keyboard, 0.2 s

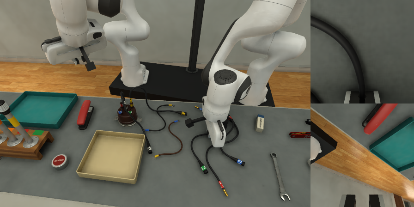R -289 318 603, -26 91 33, -79 0 -61, 15. L 209 605 476, 0 100 0, -2 0 100, 6. Camera 1440, -2 67 74, 100 3 0

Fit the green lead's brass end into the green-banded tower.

L> a1 r10 s1 k2 l1 x5
